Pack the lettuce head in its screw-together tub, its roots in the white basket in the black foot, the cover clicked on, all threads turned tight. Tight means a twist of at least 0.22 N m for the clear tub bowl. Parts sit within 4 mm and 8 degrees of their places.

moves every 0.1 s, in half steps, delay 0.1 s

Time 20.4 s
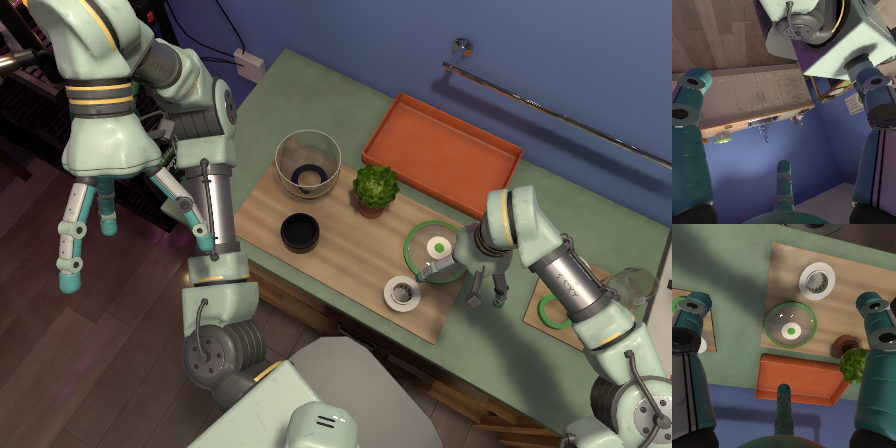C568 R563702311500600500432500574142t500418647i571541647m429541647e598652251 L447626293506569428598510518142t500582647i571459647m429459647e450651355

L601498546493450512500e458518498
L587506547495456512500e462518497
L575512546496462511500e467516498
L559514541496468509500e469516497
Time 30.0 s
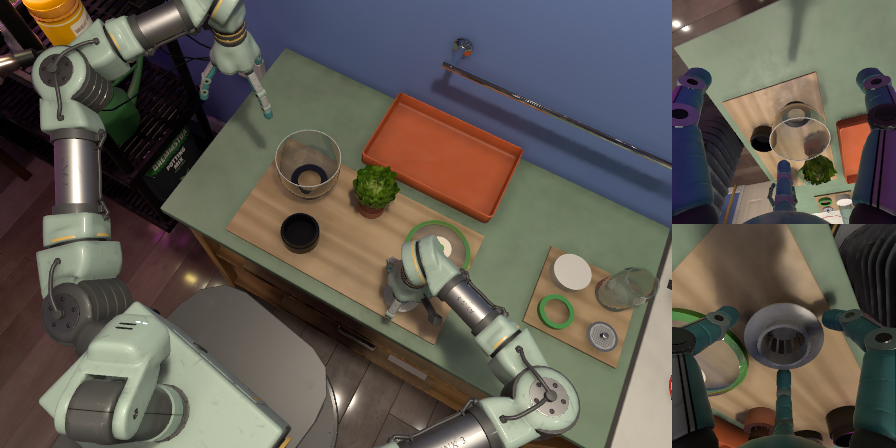C568 R544754312500600500400500504087t500444647i543524646m457524646e580683253 L455702408500600500530500596142t500582647i571459647m429459647e395656371

Rt500504500i496498500m504498500
Rt500505500i500500501m500500501
Rt500505500i501501500m499501500
Rt500505500i501501500
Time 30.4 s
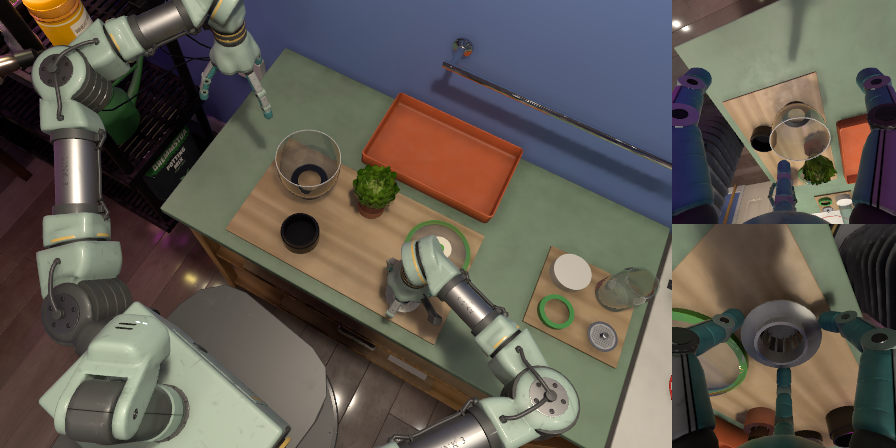C568 R544754312500600500400500504080t500449647i541523647m459523647e580683253 L455702408500600500530500596142t500582647i571459647m429459647e395656371

Rt500505500
Rt500505500
Rt500501500
R500494498t500502500i495497500m505497500
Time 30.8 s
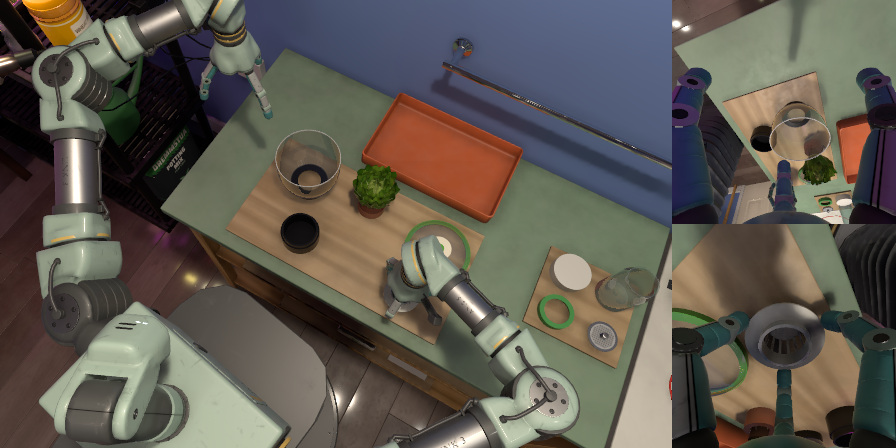C568 R544754312500600500400500504079t500454647i542525647m458524646e580683253 L455702408500600500530500596142t500582647i571459647m429459647e395656371

R500476498
R494454502500498500500t500503499i494496499
R467440518500494500500t500504499i495497499
R434436538500490500500
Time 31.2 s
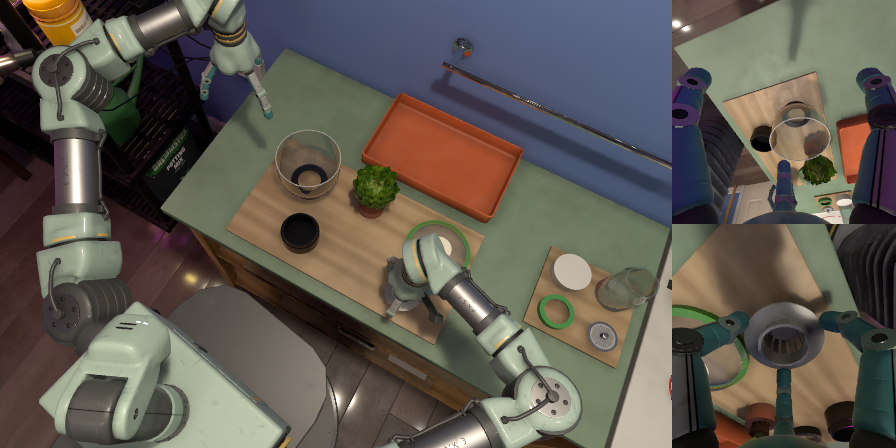C568 R543750313500600500400500504077t500454646i540523647m460523647e580681253 L455703408500600500530500596142t500582647i571459647m429459647e395656371

R403446556500488500500
R386456567500486500500
R376466572500484500500
R372470574500484500500
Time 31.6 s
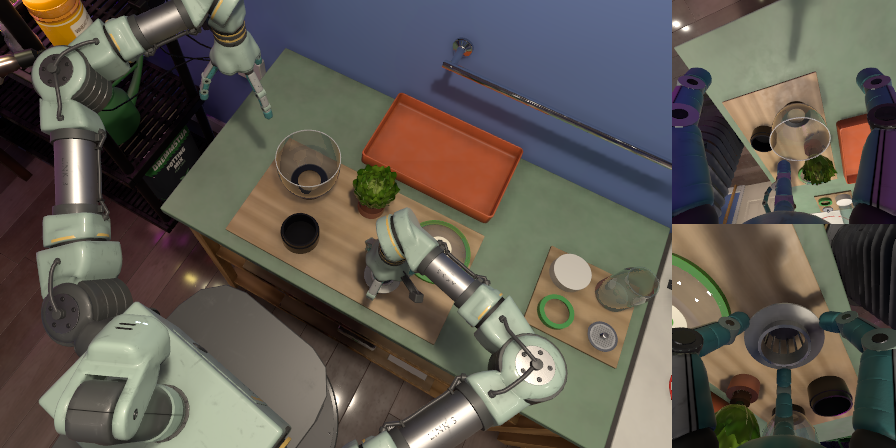C568 R527742323500600500400500496077t500454646i540524646m460523647e571676268 L455703408500600500530500596142t500582647i571459647m429459647e395656371

R370472576502484500500
R370472574502484500500
R372472574502484500500
R372472574500484500500
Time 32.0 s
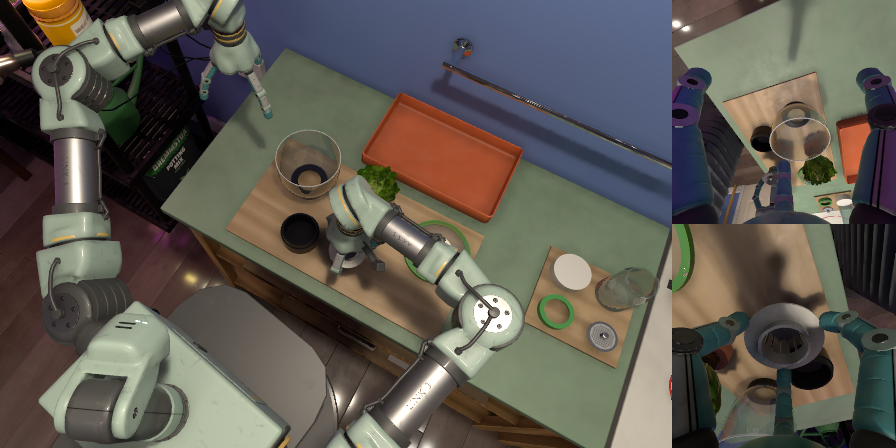C568 R510739334500600500401500489076t500454646i540524646m460523647e561674281 L455703408500600500530500596142t500582647i571459647m429459647e395656371

R374474574500484500500
R382480567500484500500
R409500552502488500500
R440520532502492502500
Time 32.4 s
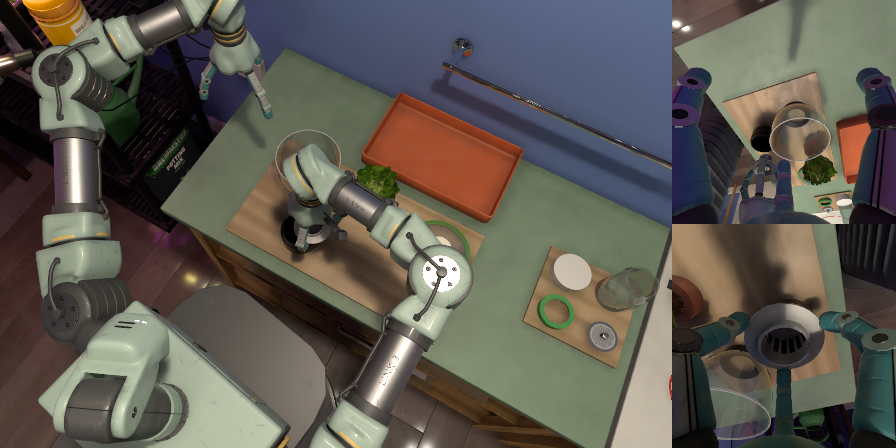C568 R491735346501600499402500480076t500454646i540524646m460523647e543671296 L455703408500600500530500596142t500582647i571459647m429459647e395656371

R469524516 L502496496
hold
hold
hold
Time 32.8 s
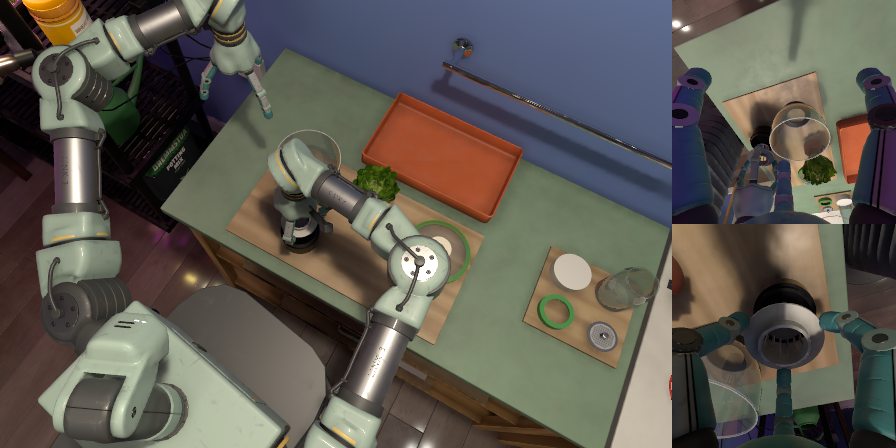C568 R485738349500600500402500478076t500454646i540524646m460523647e536673300 L455702408500600500530500596142t500582647i571459647m429459647e396656371

Rt500503500i496496500m505498499
hold
R500500496
R500518496
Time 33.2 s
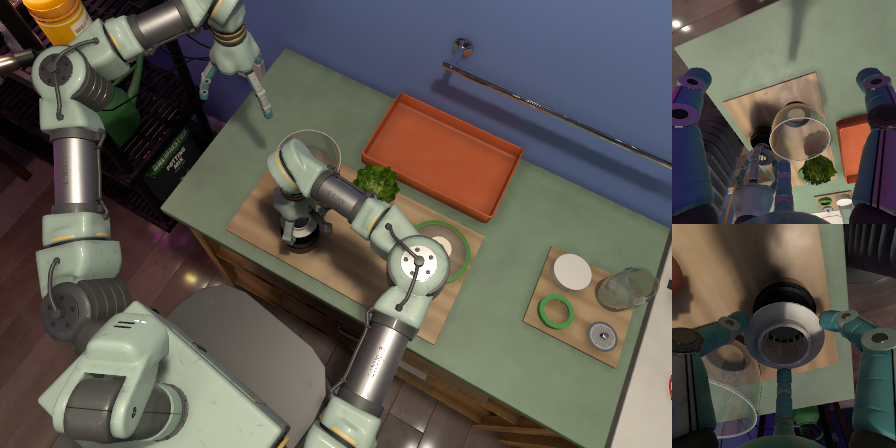C568 R485739349500600500402500478076t500454646i541523647m461523646e536674300 L455702408500600500530500596142t500582647i571459647m429459647e396656371

R500540496
R500556496
R500562496
R500556496i494498500m503499500
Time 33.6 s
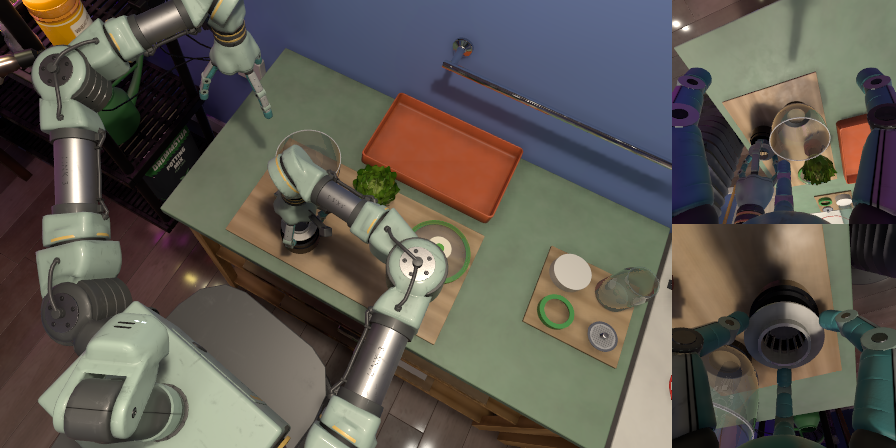C568 R485745349500600500402500478076t500454647i541523647m461523646e536677300 L455702408500600500530500596142t500582647i571459647m429459647e396656371

R500542496
R500526496
hold
hold
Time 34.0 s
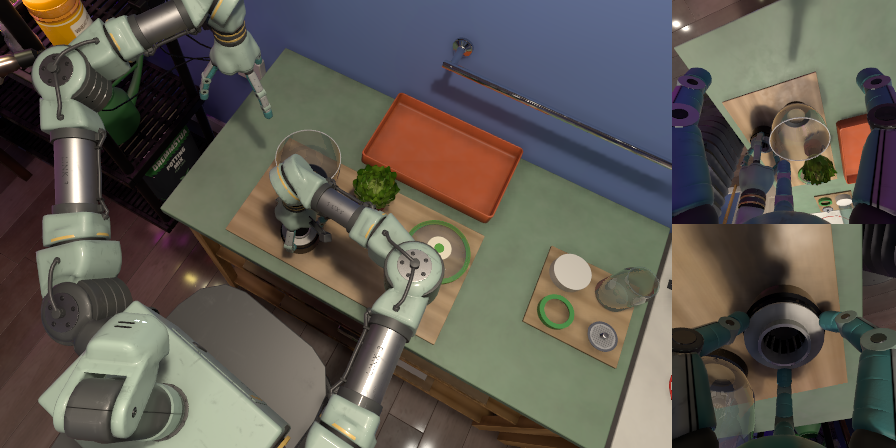C568 R485751349500600500402500478077t500454647i540523647m460524647e536682300 L455702408500600500530500596142t500582647i571459647m429459647e396656371

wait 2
Rt500502500i498499500m502499500
Rt500500501i500500501m500500501
Rt500498500i501501500m499501500
Rt500497500i502501500m497501500
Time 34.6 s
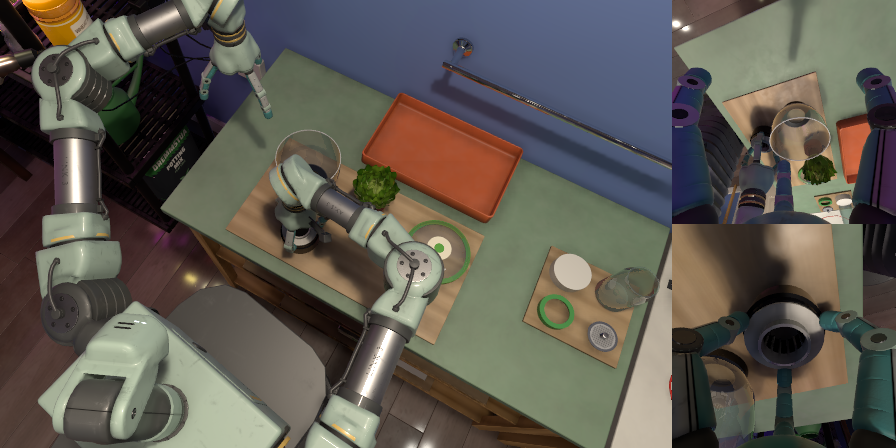C568 R485751349500600500402500478078t500453647i541524648m459524647e535682300 L455702408500600500530500596142t500582647i571459647m429459647e396656371

Rt500496500i503502500m497502500
R500500498500500500500t500493500i507504500m493504500
Rt500491500i507504500m493504500
Rt500494500i505503499
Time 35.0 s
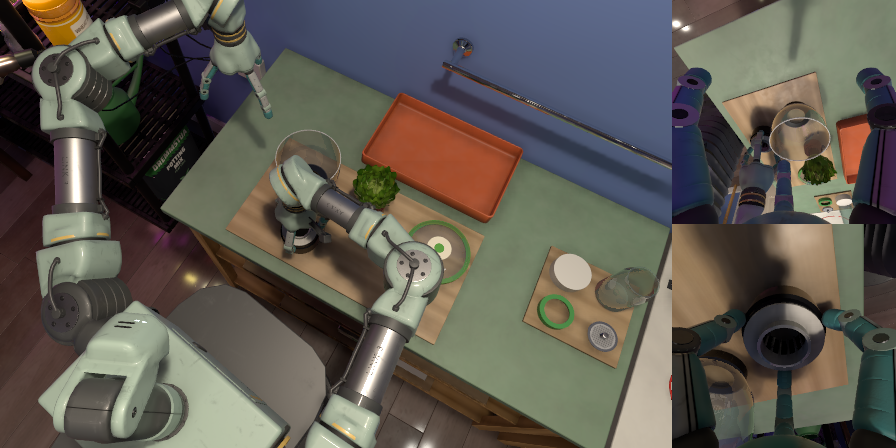C568 R485752349500600500402500478087t500448647i545526648m456526647e535683300 L455703408500600500530500596142t500582647i571459647m429459647e396656371

hold
hold
R502484496 L509500491
R502462496 L527504482
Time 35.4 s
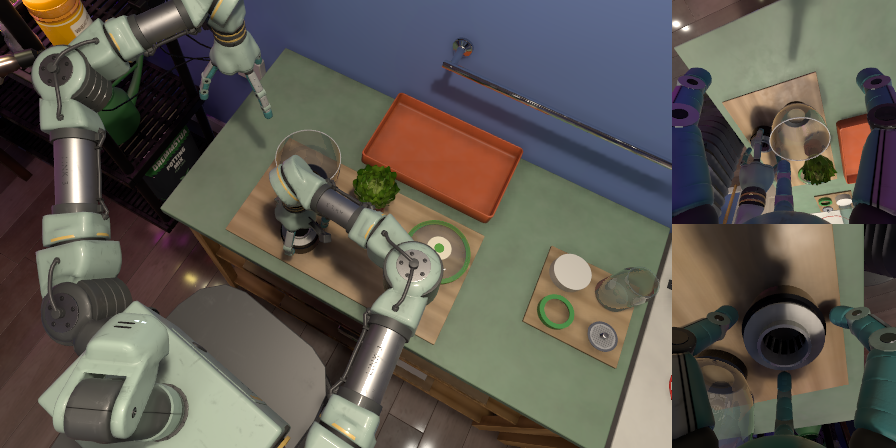C568 R485752349500600500402500478098t500442647i549529647m451529647e535683301 L455702408500600500530500596142t500582647i571459647m429459647e396656371

R517440491500504500500 L552512469
R547428483500510500500 L579520455
R585428473500518500500 L601526444
R614440463500524500500 L614530437
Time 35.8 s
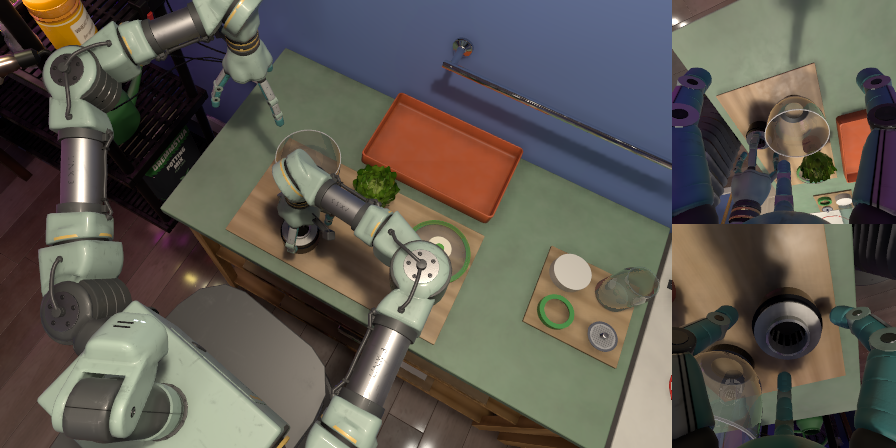C568 R490742347500600500402500482099t500442647i550529647m451529647e540676298 L465705403500600500530500596142t500582647i571459647m429459647e402658373

R632452456500530500500 L620534433
R639460453500532500500 L622534432
R641462453500532500500 L622534432
R641462453500532500500 L620534433
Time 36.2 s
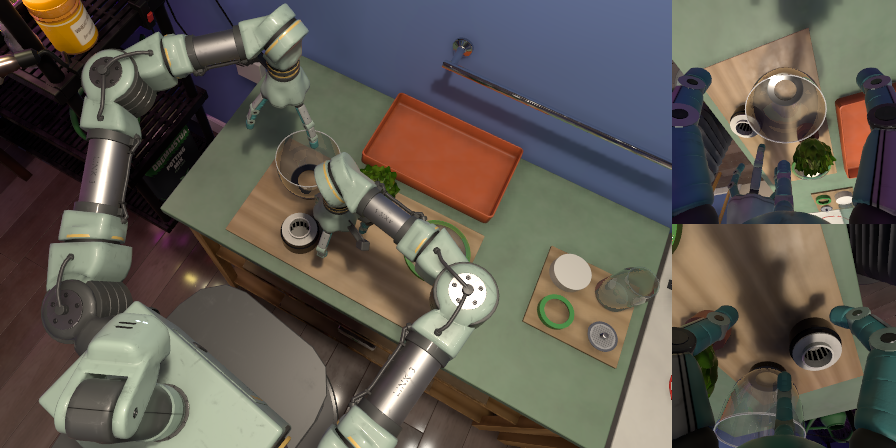C568 R508737342500600500400500496099t500442647i550529647m451529647e552673289 L481710394499600500530500596142t500582647i571459647m429459647e413660373

R643462453500532500500 L620534433
R643464453500532500500 L622534430
R643464453500532500500 L622534430
R643464453498532500500 L622534432
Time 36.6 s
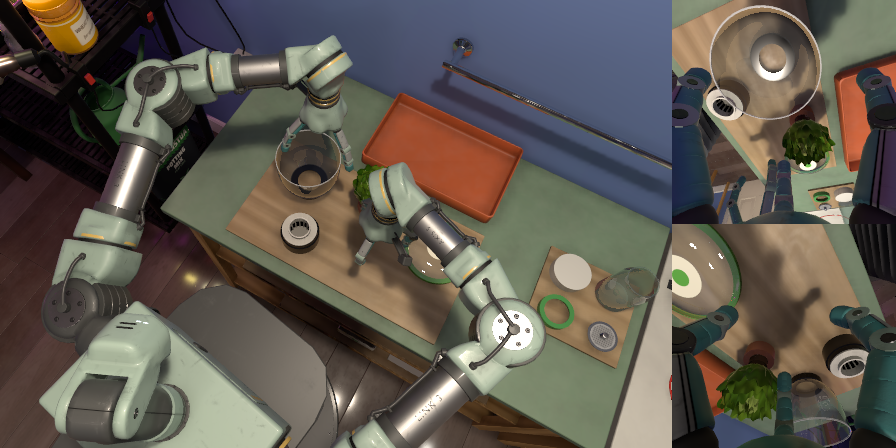C568 R530731335500600501401500513099t500442647i550529647m451529647e565669275 L500716384500600500530500596142t500582647i571459647m429459647e429663372

R641464453498532500500 L620532433
R638464456500530498500 L616532437
R622468459500528498500 L601528442
R600474466500522498500 L579522453
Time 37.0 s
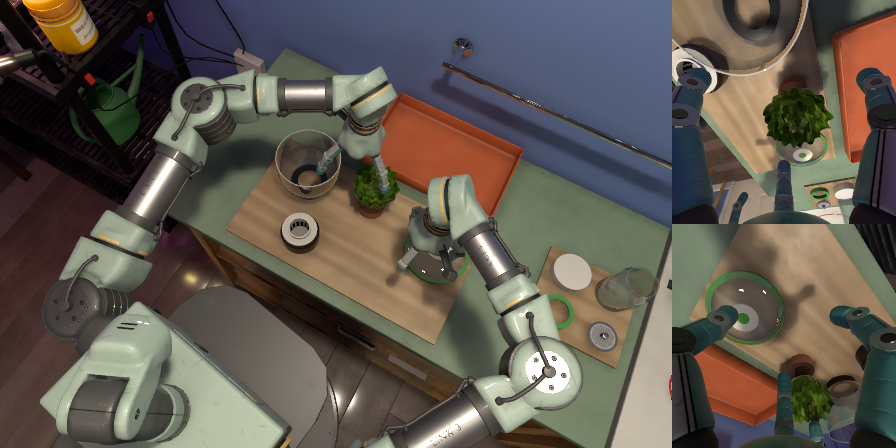C568 R555725327500600500405500531099t500442647i550529647m451529647e575665259 L521722373499600500530501596142t500582647i571459647m429459647e451667364

R569482476500516500500 L554514467
R537488486 L529508482
hold
hold
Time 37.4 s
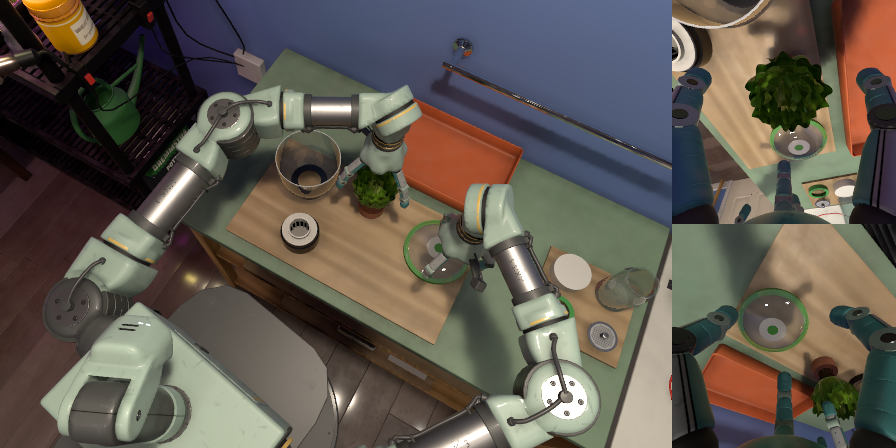C568 R564723324499600500407499538099t500442647i550529647m451529647e577664254 L528724369500600500530500596142t500582647i571459647m429459647e458669361

hold
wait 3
R496496500
L494496500
hold
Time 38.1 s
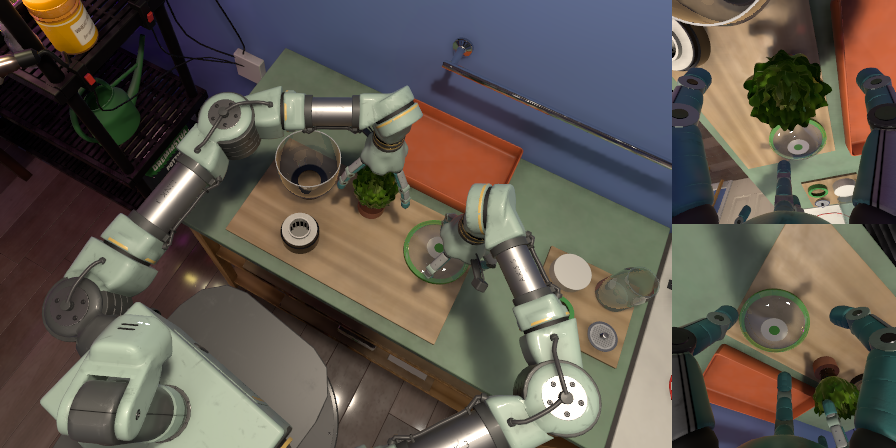C568 R564723324500600500407500538099t500442647i550529647m451529647e577664254 L528724369500600500530500596142t500582647i571459647m429459647e458669361

hold
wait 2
L498510500t500495500i496503500m504503500
L498520502
L498530504t500495500i496502500m504502500
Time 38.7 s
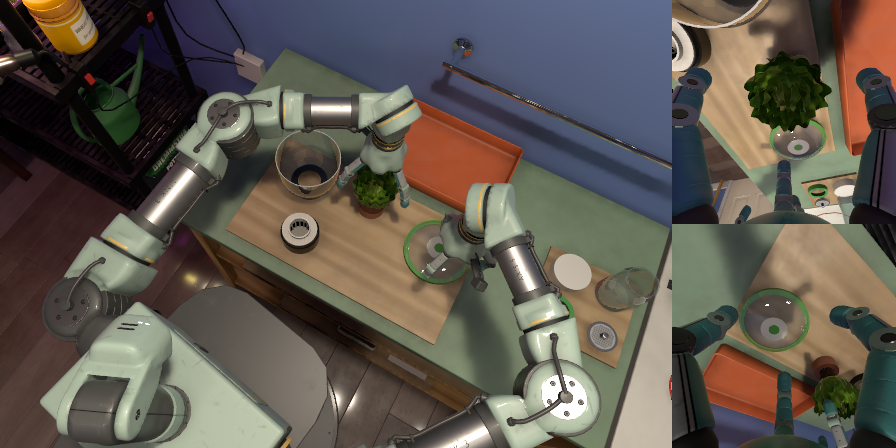C568 R564723324500600500407500538099t500442647i550529647m451529647e577664254 L528725369500600500530500596142t500579647i568461647m432461647e457669361

L498532504t500497500i496502500m504502500
L498532504t500497500i496502500m504502500
L498530502t500497500i496502500m504502500
L498530500t500497500i496502500m504502500
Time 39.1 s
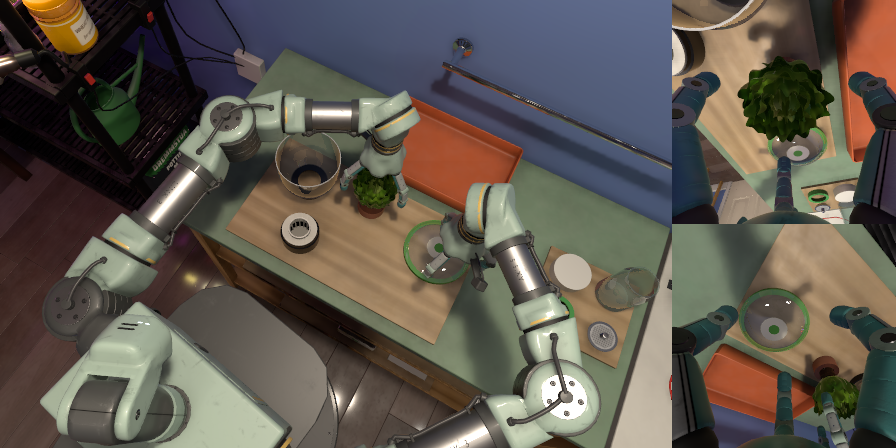C568 R564723324500600500407500538099t500442647i550529647m451529647e577664254 L528730370500600500530500596131t500574647i563464647m437464647e458673361

L498528498t500497500i496502500m504502500e506532500
L498520498t500497500i497502500m503502500
Lt500497500i497502500m503502500
Lt500497500i496502500m504502500
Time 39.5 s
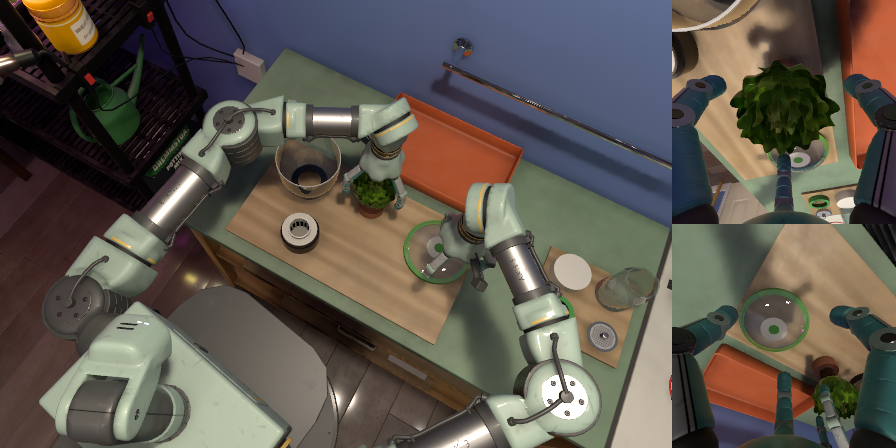C568 R564723324500600500407500538099t500442647i550529647m451529647e577663254 L528734370500600500530500596121t500570647i559466647m441466647e458676362

Lt500497500
L496498498t500497500i496502500m504502500
Lt500497500i496502500m504502500
Lt500497500i496502500m504502500
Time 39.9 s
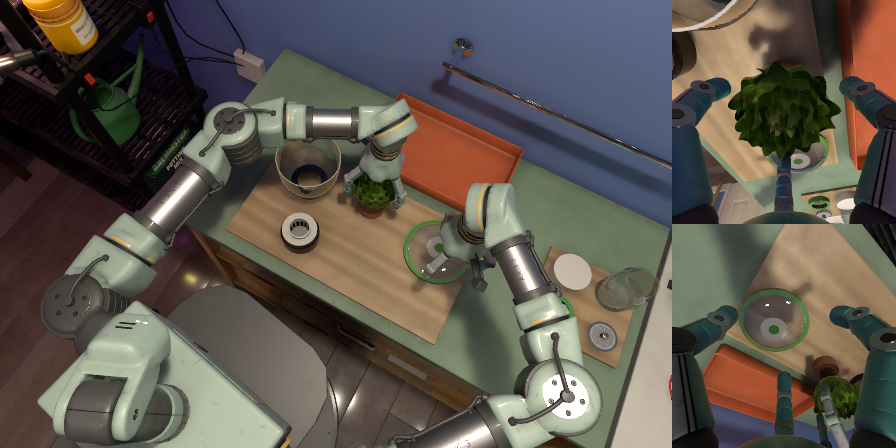C568 R564723324500600500407500538099t500442647i550529647m451529647e577664254 L528735370500600500530500596114t500566647i555468647m445468647e458676362

Lt500496500i496502500m504502500
Lt500496500i496502500m504502500
Lt500496500i496502500m504502500
Lt500497500i496503500m504503500
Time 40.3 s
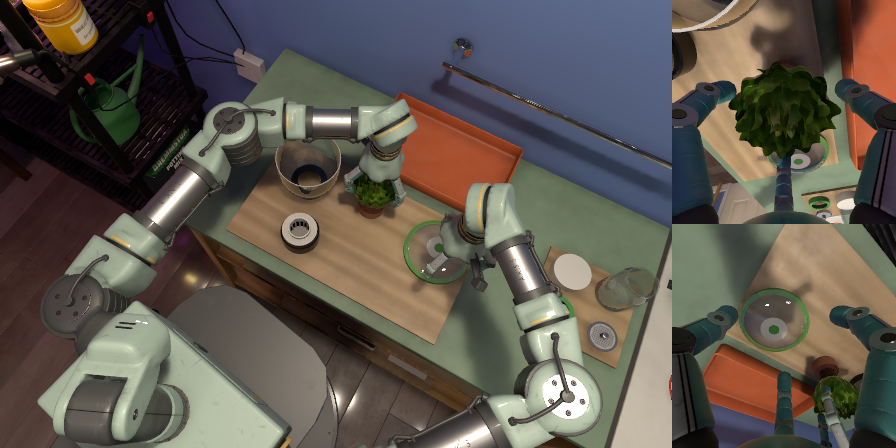C568 R564723324500600500407500538099t500442647i550529647m451529647e577664254 L528735370500600500530500596104t500562647i551470647m449470647e458676362

Lt500496500i496503500m504503500
Lt500496500i501500500m499500500
Lt500496500i501499500m499499500
Lt500499500i496502500m504502500
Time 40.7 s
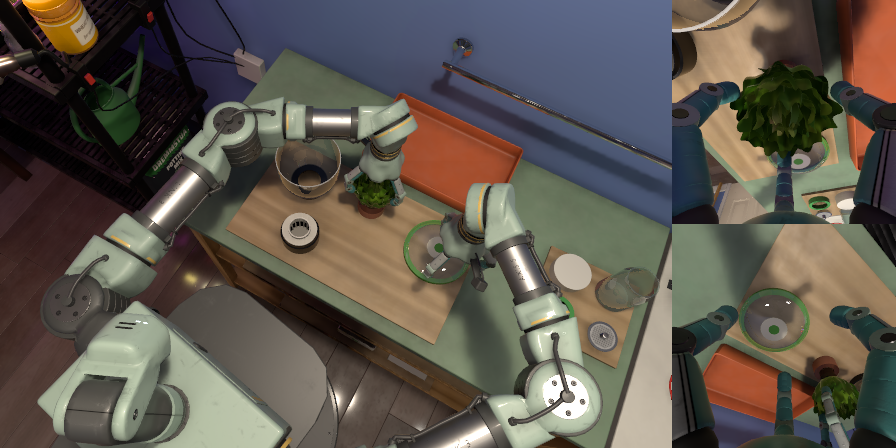C568 R564723324500600500407500538099t500442647i550529647m451529647e577664254 L528735370500600500530500596098t500558647i549472647m451472647e458676362

Lt500499500i493504500m507504500
L496494498i493504500m507504500
L496478498t500498500i494502500m506502500
L498456498
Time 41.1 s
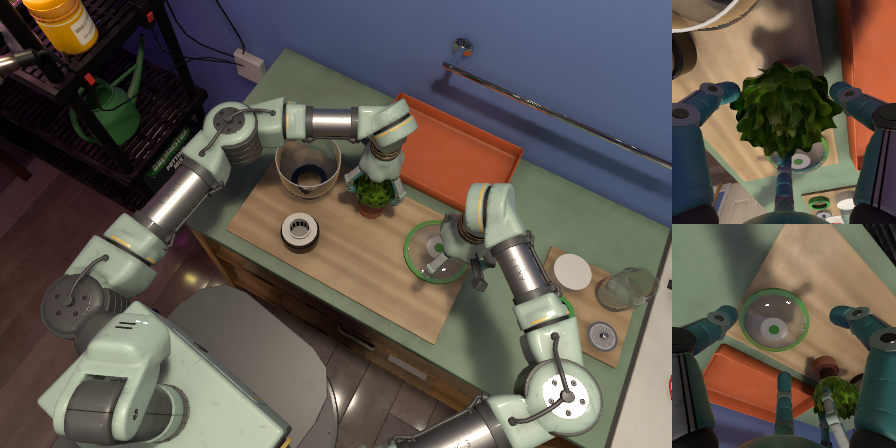C568 R564723324500600500407500538099t500442647i550529647m451529647e577664254 L528735370500600500530500596096t500558647i548473647m452473647e458676362

L498428498
R496500500 L498406498
R499516510 L496384498
R501538522 L492370500
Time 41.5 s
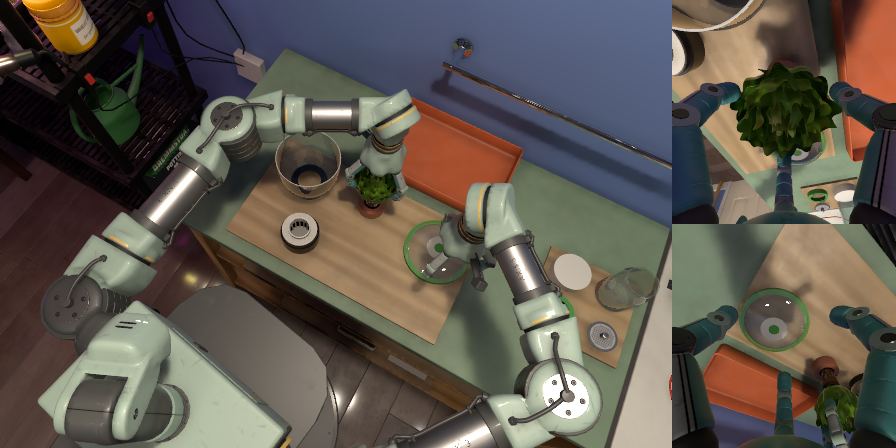C568 R564723324500600500407500538099t500442647i550529647m451529647e577664254 L528726370500600500530500596096t500557647i548473647m452473647e458671361

R504570540 L476366505e497424480
R507594556 L455376515
R508612566 L421404527
R508612568 L394434536
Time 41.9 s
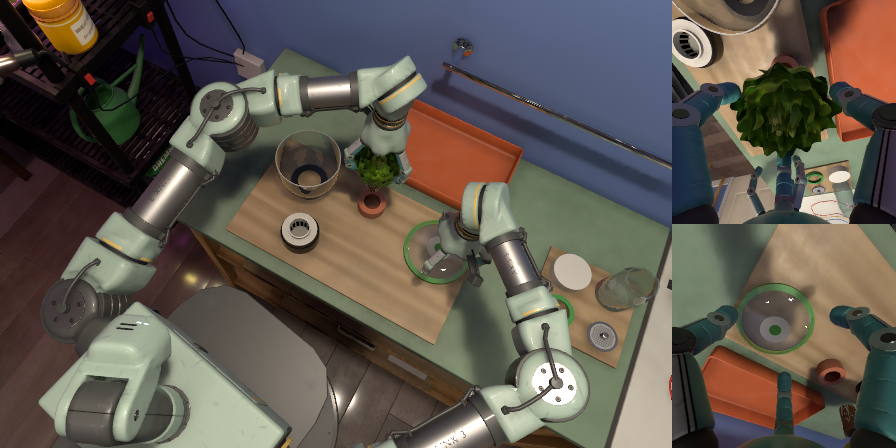C568 R565732329499600500407499538099t500442647i550529647m451529647e576670259 L526707371500600500530500596096t500557647i548473647m452473647e457659359

R508596558 L374462544
R505576544 L367482546
R504546526 L367498546
L372512544
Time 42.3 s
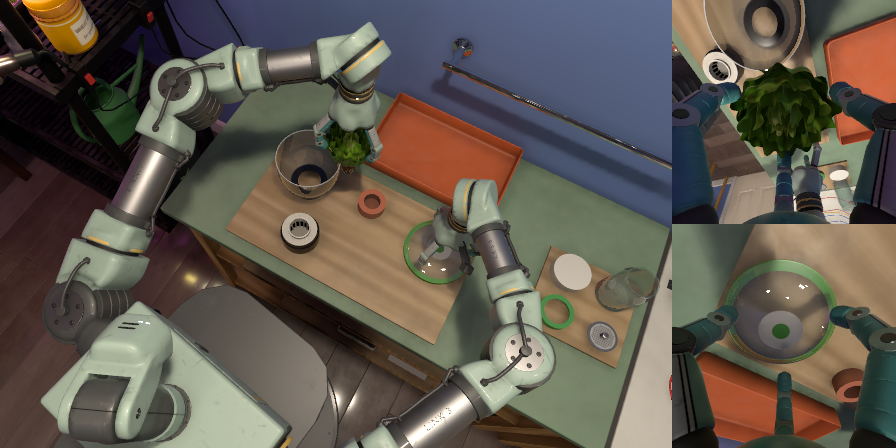C568 R566749340499600500407499538099t500442647i550529647m451529647e570681270 L506699379500600500530500596096t500557647i548473647m452473647e435654367

L394538537
L421562525
L455572515
L478564505
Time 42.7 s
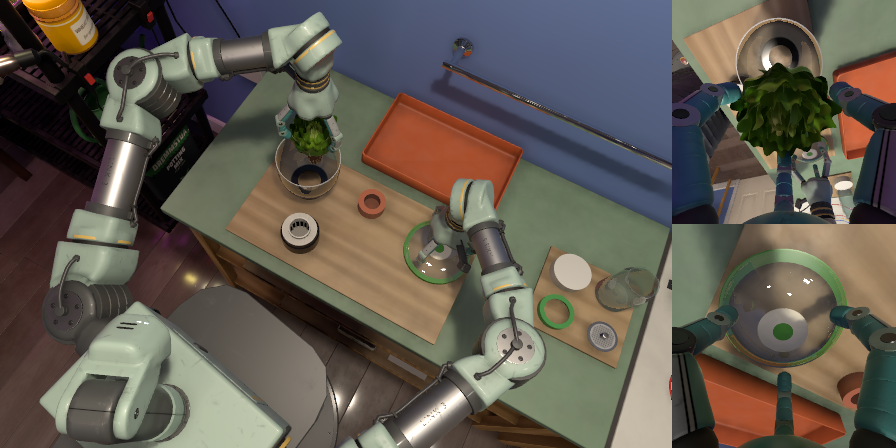C568 R566751341500600500407500538099t500442647i550529647m451529647e570682270 L491705385500600500530500595096t500557647i548473647m452473647e421659372

L492542500
hold
hold
R498496496
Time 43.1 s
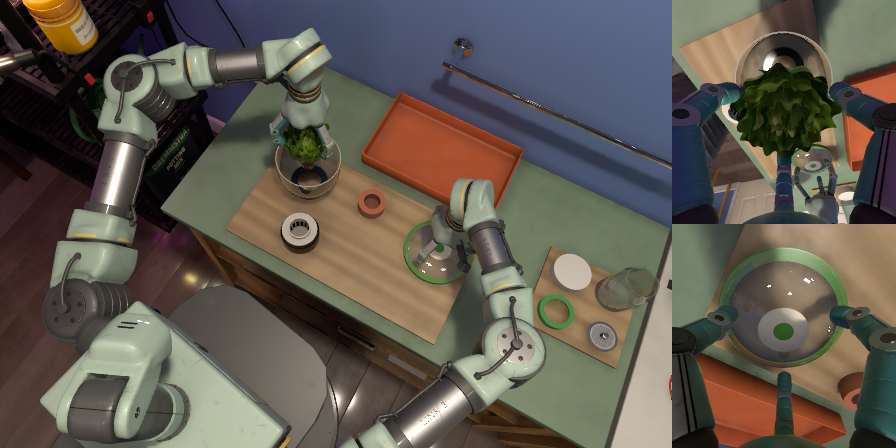C568 R567752341500600500407500538099t500442647i550529647m451529647e570682270 L489712385500600500530500596096t500557647i548473647m452473647e420662373

Lm505502500
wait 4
R500498496 L502496496
hold
Li495502500
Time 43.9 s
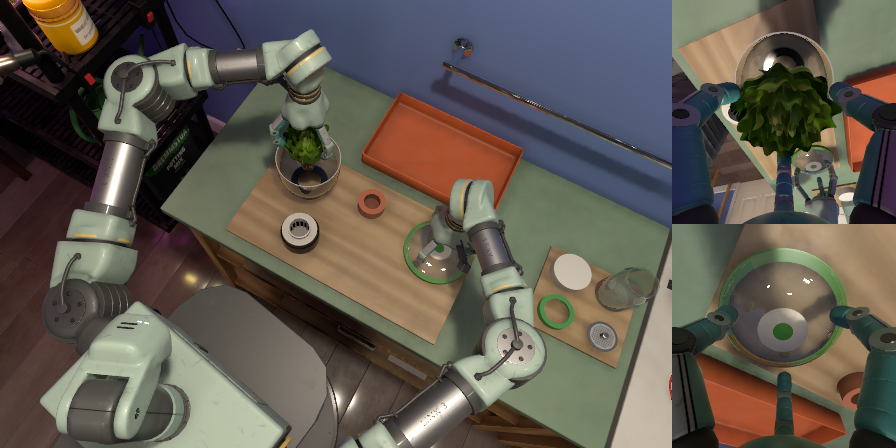C568 R567751341500600500407500538099t500442647i550529647m451529647e570682270 L489713385500600500530500596096t500557647i548473647m452473647e420663373

hold
hold
L498514496
L498532496
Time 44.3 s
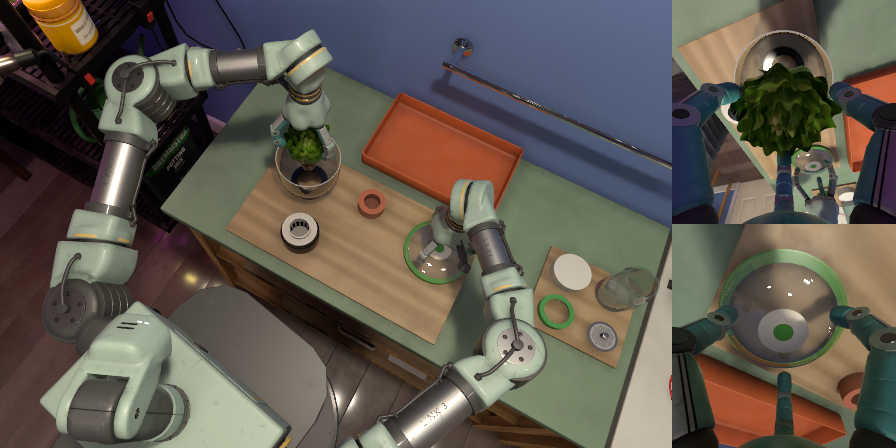C568 R567751341500600500407500538099t500442647i550529647m451529647e570682270 L489713385500600500530500596096t500557647i548473647m452473647e420663373

L498552496
L498564498
L498570496
L498570496
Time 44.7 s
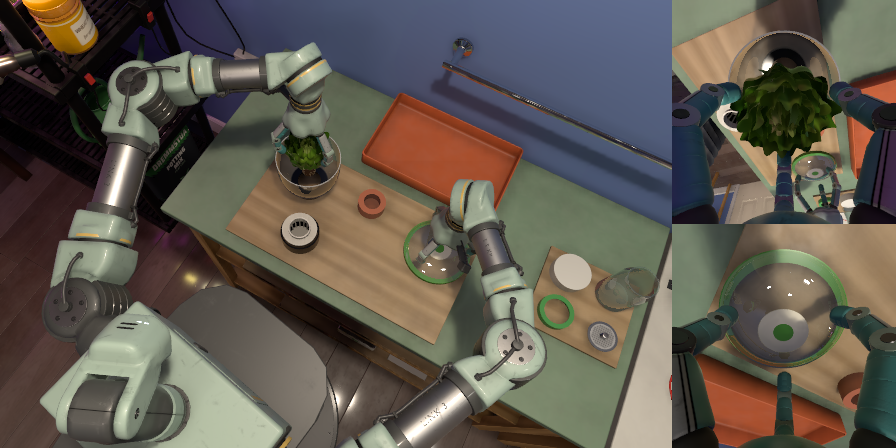C568 R567751341500600500407500538099t500442647i550529647m451529647e570682270 L489722385500600500530500596096t500557647i548473647m452473647e420669374

L498564498
L498556498
L500544498
L500532496
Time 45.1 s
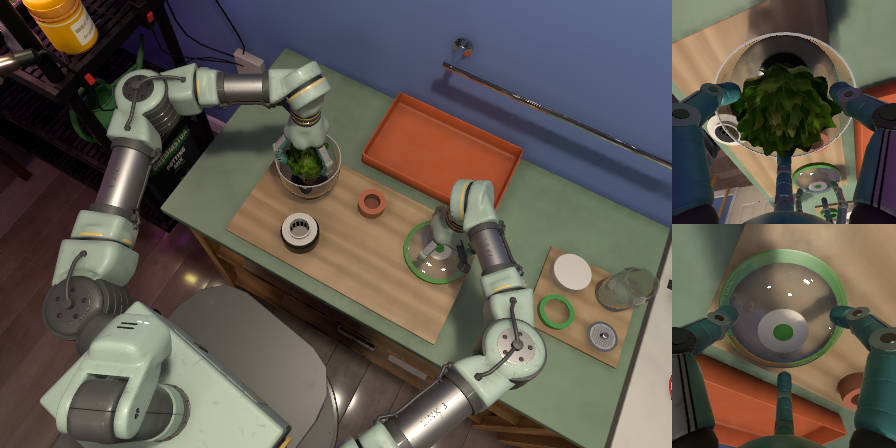C568 R567751341500600500407500538099t500442647i550529647m451529647e570682270 L489731385500600500530500596096t500557647i548473647m452473647e419674375

L500518496
hold
hold
L498498498
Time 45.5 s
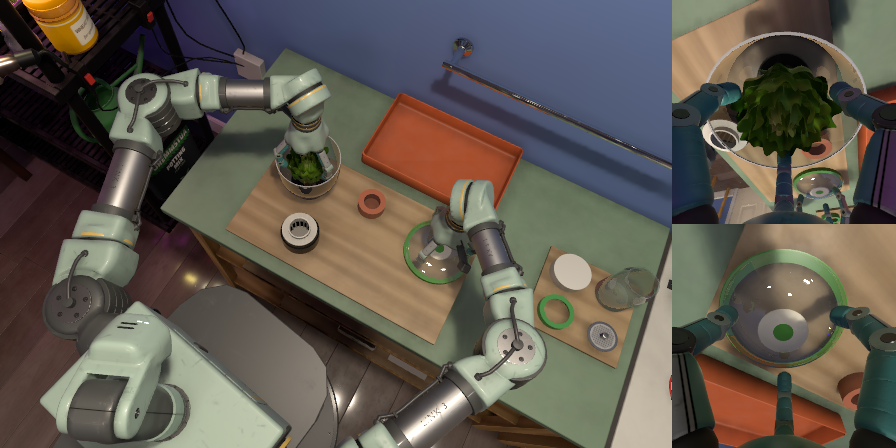C568 R567751341500600500407500538099t500442647i550529647m451529647e570682270 L489735385500600500530500596096t500557647i548473647m452473647e419676375

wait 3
L500498498i497502500m503502500
Lt500499500i499501500m501501500
Lt500501500i501500500m499499500
Lt500502500i502499500m498498500
Lt500503500i502498500
Lt500502500
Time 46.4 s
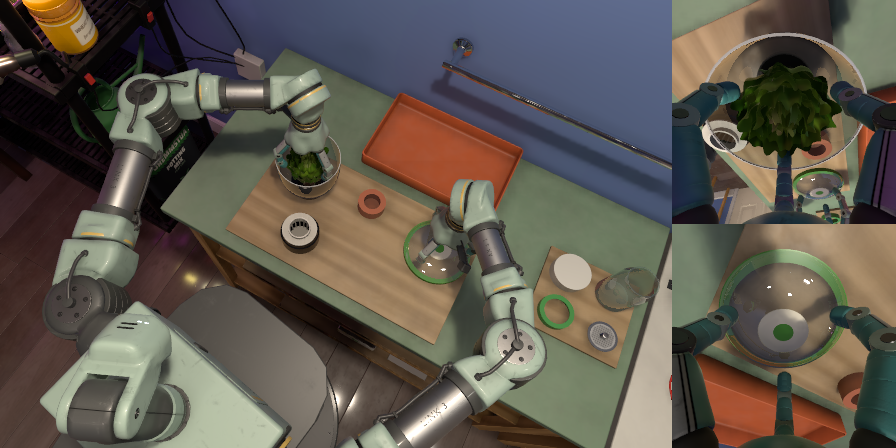C568 R567751341500600500407500538099t500442647i550529647m451529647e570682270 L489735385500600500530500596099t500559647i549473647m451472647e419677375

L500494498t500501500
L500480498m499500500
L500464498t500499500
L498452496
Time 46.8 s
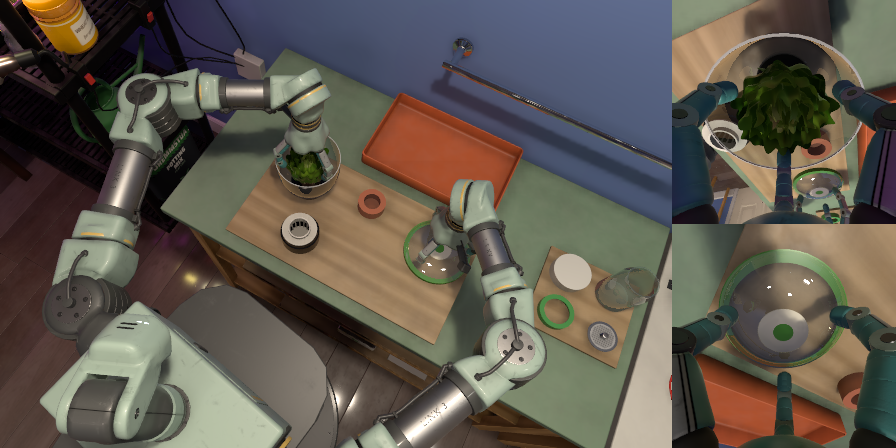C568 R567751341500600500407500538099t500442647i550529647m451529647e570682270 L489734385500600500530500596101t500560647i550471647m450471647e419676375

L498450496m499499500
L498464496
hold
L500490498
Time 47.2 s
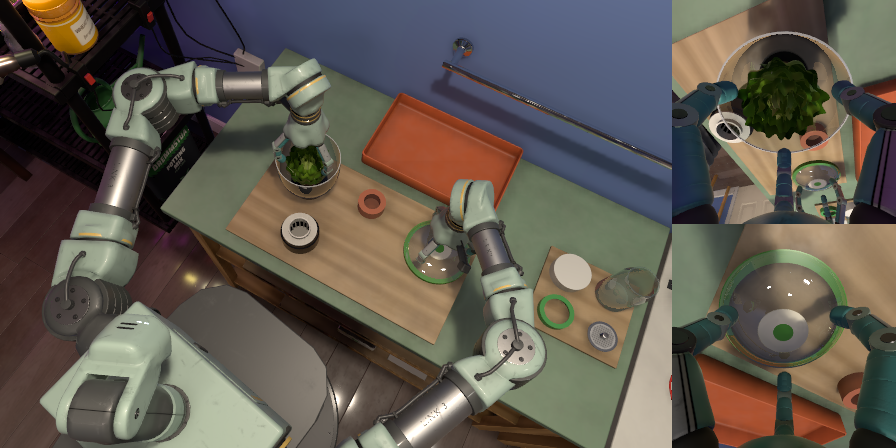C568 R567751341500600500407500538099t500442647i550529647m451529647e570682270 L489727385500600500530500596101t500559647i550471647m449471647e419672375

hold
hold
hold
Li501499500
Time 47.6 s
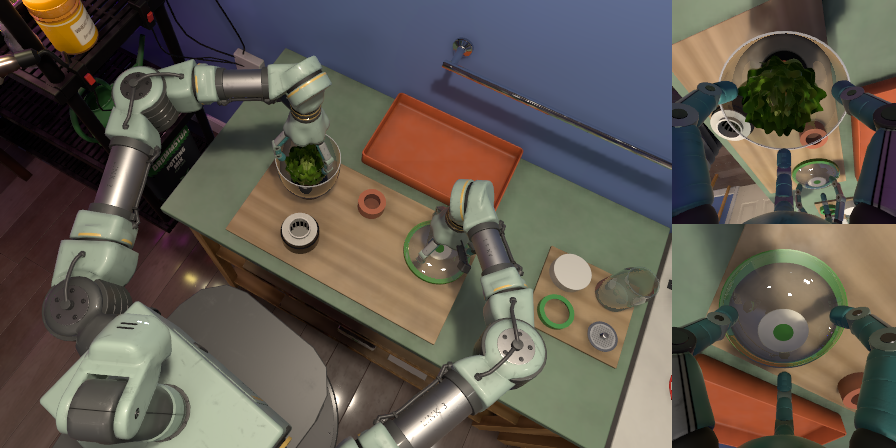C568 R567751341500600500407500538099t500442647i550529647m451529647e570682270 L489727385500600500530500596101t500559647i550471647m449471647e419671375

hold
hold
Lt500508500i507496500m493496500
Lt500526496i522487496m478487496
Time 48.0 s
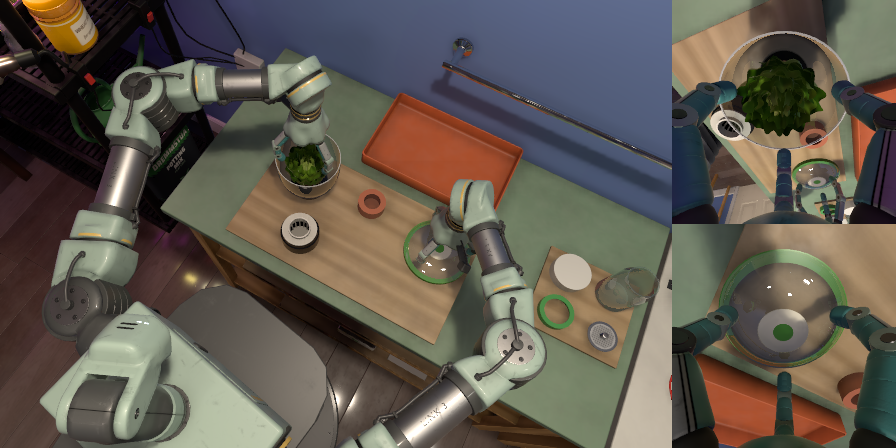C568 R567751341500600500407500538099t500442647i550529647m451529647e570682270 L489727385500600500530500596102t500559647i551470647m449471647e419671375

Lt500540487i536480488m464479488
Lt500537482i536479482m464479482
Lt500524485i524486485m476486485
hold
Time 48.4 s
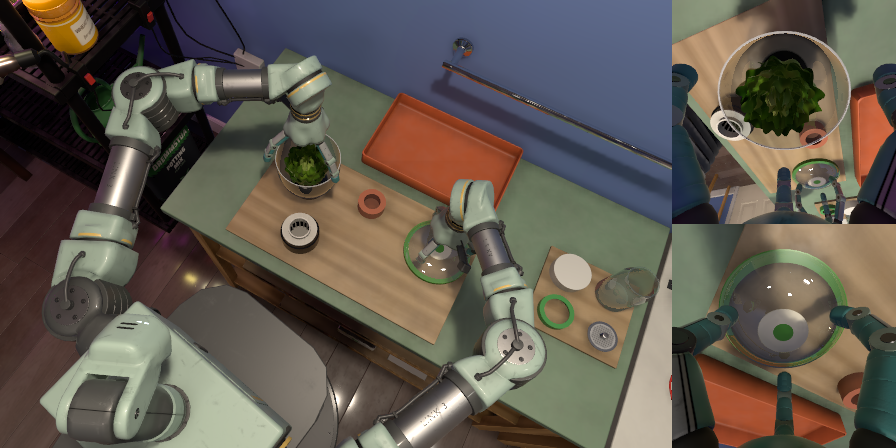C568 R567751341500600500407500538099t500442647i550529647m451529647e570682270 L489727385500600500530500596142t500598635i589449634m411449634e419671375

Lt500510492
hold
hold
Rm499500500
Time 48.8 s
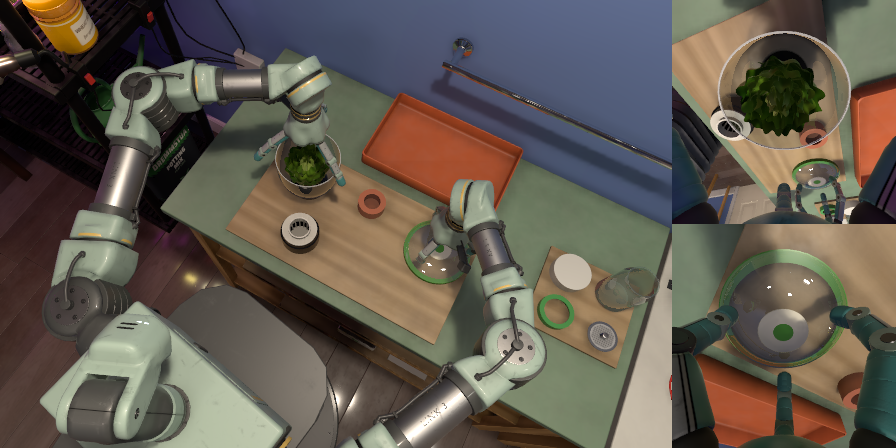C568 R567751341500600500407500538099t500442647i550529647m451529647e570682270 L489727385500600500530500596142t500609627i595445629m405445629e419671375

Rt500492500i508504500m492504500
Rt500474496i523513496m477513496
Rt500461488i537521488m463521488
Rt500460481i537521482m463521482
hold
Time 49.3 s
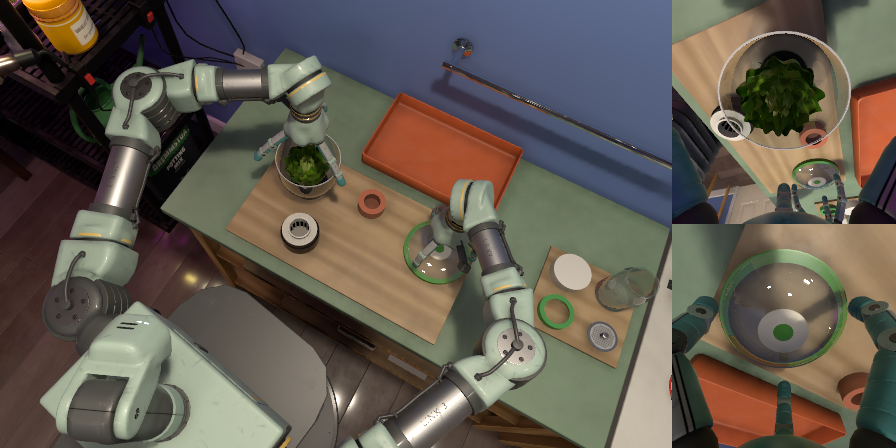C568 R567751341500600500407500538142t500410640i578545641m422545641e570682270 L489727385500600500530500596142t500609627i595445629m405445629e419671375

Rt500487492
Rt500489492
Rt500494494
Rt500499497
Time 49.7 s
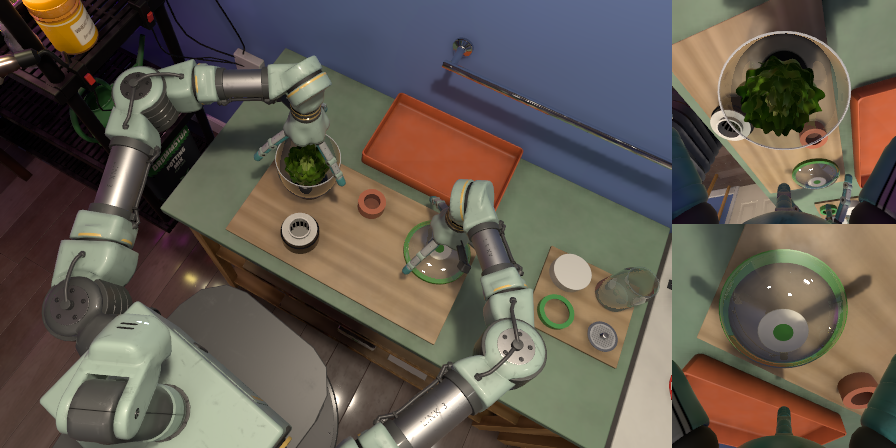C568 R567751341500600500407500538142t500391629i594554630m405555629e570682270 L489727385500600500530500596142t500609627i595445629m405445629e419671375

hold
R500498498t500504503i496498503m504498503 L498498498t500496504i496502503m504502503
R500508498t500505505i495497504m505497504 L498508498t500495504i495503503m505503503
R500520498t500505505i495497503m505497503 L498520498
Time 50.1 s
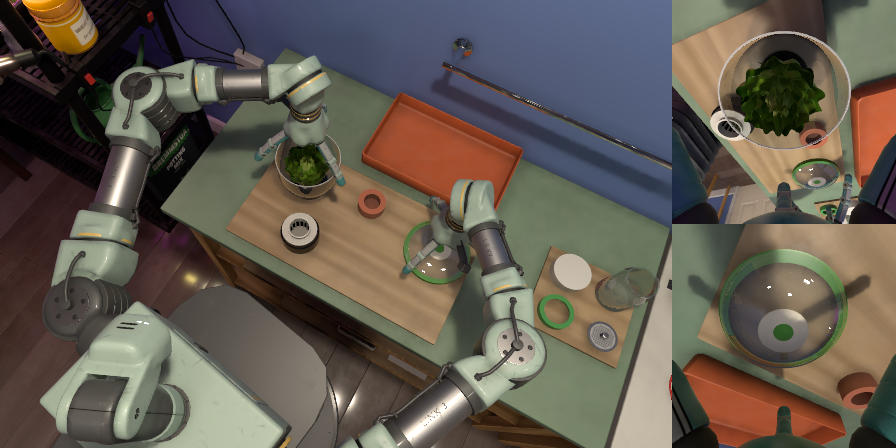C568 R567751341500600500407500538142t500394629i592553631m407554631e570682270 L489727385500600500530500596142t500607629i593446631m407446631e419671375

R500530498t500505505i495498503m505497503 L500528498t500493505i496502502m504502502
R500534498t500506505i496498503m504497503 L500530498i495503503m505503503
R500532496t500507505i496498504m505497504 L500530498t500495504i495503503m505503503
R500530496t500507505i496498503 L500528498t500496503i495503504m505503504
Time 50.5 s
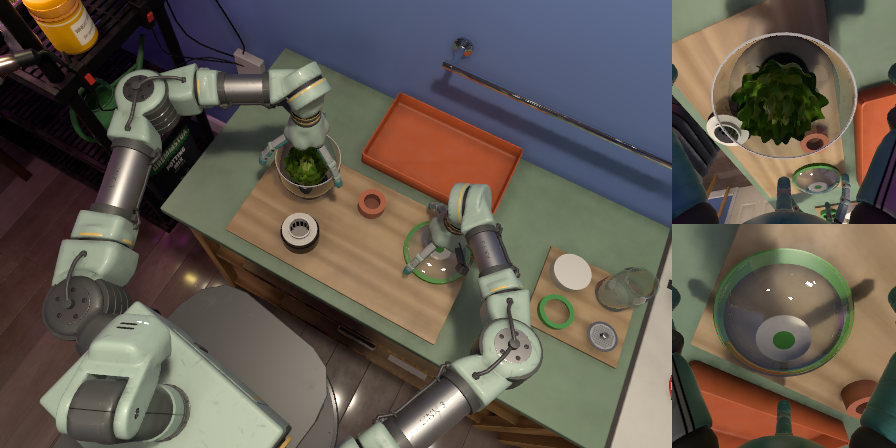C568 R567757341500600500407500538142t500402636i586550636m414549635e570685271 L489732385500600500530500596142t500599635i586450635m414450635e419675375

R500530496t500506504i496497503m505497504 Lt500497503i496502504m504502504
R500528496t500505503i493496505m505498504 Lt500497503i497502503m503502503
R500520498t500505503i495497504m504498504 Lt500496503i496503503m504502503
Ri496498503m504498503 Lt500495504i495503504m505503504
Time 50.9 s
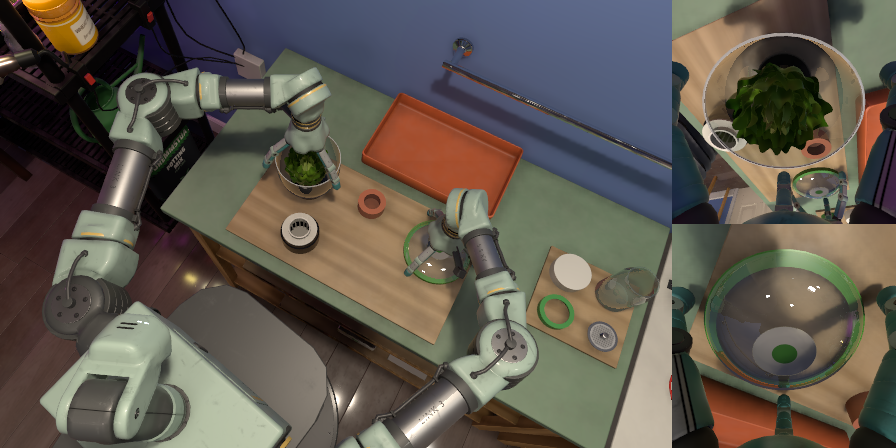C568 R567761341500600500407500538142t500408641i581547640m419547639e570688271 L489734385500600500530500596142t500596638i583452638m417452638e419676375

Ri496498503m505497504 L498498496t500495503
Rt500502502i496498503m506496504 Lt500495503i497502503m504502503
Rt500503502i496497503m505497504 Lt500495503i496502503m504503503
Rt500503502i495497503m505497503 Li495503503m504503503
